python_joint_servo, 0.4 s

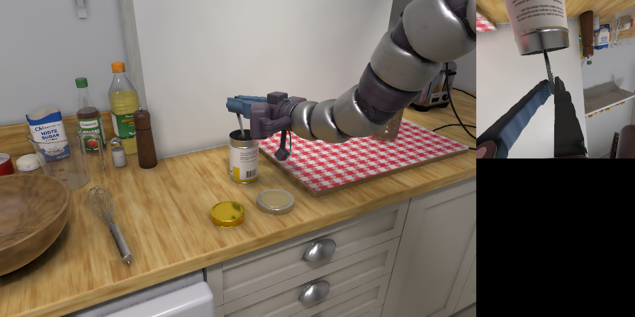R joints 40 18 -15 25 11 -19 13, 777 -404 201, 88 -46 -9, 46 89 1, 11. Torso joints 236. Camera 467 406 493, 31 -83 -46, -94 -34 -1
arm.servo_j([0.697, 0.307, -0.255, 0.433, 0.197, -0.335, 0.221])
arm.gripper.move(0.011)
torso.move(0.236)

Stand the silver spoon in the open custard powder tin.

arm.servo_j([0.701, 0.327, -0.257, 0.433, 0.209, -0.354, 0.203])
arm.gripper.move(0.000)
